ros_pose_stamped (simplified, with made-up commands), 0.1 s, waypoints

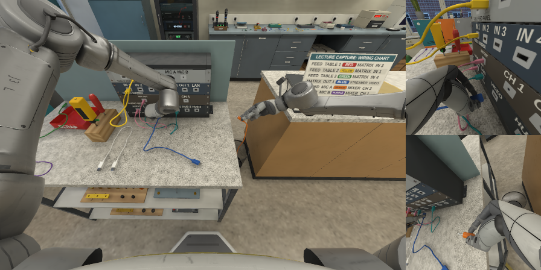R 610 -185 998, -30 85 -43, 81 -1 -59, 2, tips 16 35 134, 19 57 136, 7 48 67, -11 47 60. L 713 241 930, 52 0 -85, -1 -100 0, 4, tips 16 -37 134, 18 -66 136, 7 -48 67, -11 -46 60. Base. Head 0 48. Camera 136 -1 1410, 67 0 -75, 0 -100 0
right_pose: {position: {x: 0.6104, y: -0.1846, z: 0.9978}, orientation: {x: -0.697, y: -0.478, z: -0.137, w: 0.516}}
right_gripper: {position: 0.0017}
right_thumb: {thumb_x: 0.0160, thumb_y: 0.0350, thumb_z: 0.1343}
right_index: {index_x: 0.0194, index_y: 0.0574, index_z: 0.1355}
right_middle: {middle_x: 0.0073, middle_y: 0.0484, middle_z: 0.0671}
right_ring: {ring_x: -0.0110, ring_y: 0.0467, ring_z: 0.0597}
left_pose: {position: {x: 0.7127, y: 0.2413, z: 0.9299}, orientation: {x: 0.963, y: -0.003, z: 0.271, w: 0.001}}
left_gripper: {position: 0.0040}
left_thumb: {thumb_x: 0.0164, thumb_y: -0.0372, thumb_z: 0.1339}
left_index: {index_x: 0.0179, index_y: -0.0663, index_z: 0.1357}
left_middle: {middle_x: 0.0072, middle_y: -0.0483, middle_z: 0.0672}
left_ring: {ring_x: -0.0109, ring_y: -0.0462, ring_z: 0.0605}
base: {forward: 0.0000, left: 0.0000, turn_left: 0.000}
head: {pan: 0.001, tilt: 0.836}

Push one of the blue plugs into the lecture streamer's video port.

right_pose: {position: {x: 0.6105, y: -0.1852, z: 0.9977}, orientation: {x: -0.697, y: -0.480, z: -0.138, w: 0.514}}
right_gripper: {position: 0.0000}
right_thumb: {thumb_x: 0.0180, thumb_y: 0.0510, thumb_z: 0.1293}
right_index: {index_x: 0.0206, index_y: 0.0422, index_z: 0.1296}
right_ring: {ring_x: -0.0110, ring_y: 0.0474, ring_z: 0.0597}
left_pose: {position: {x: 0.7174, y: 0.2417, z: 0.9277}, orientation: {x: 0.962, y: -0.004, z: 0.273, w: 0.001}}
left_gripper: {position: 0.0000}
left_thumb: {thumb_x: 0.0154, thumb_y: -0.0562, thumb_z: 0.1269}
left_index: {index_x: 0.0201, index_y: -0.0479, index_z: 0.1287}
left_middle: {middle_x: 0.0072, middle_y: -0.0489, middle_z: 0.0670}
left_ring: {ring_x: -0.0109, ring_y: -0.0468, ring_z: 0.0600}
base: {forward: 0.0004, left: 0.0001, turn_left: 0.000}
head: {pan: 0.001, tilt: 0.833}
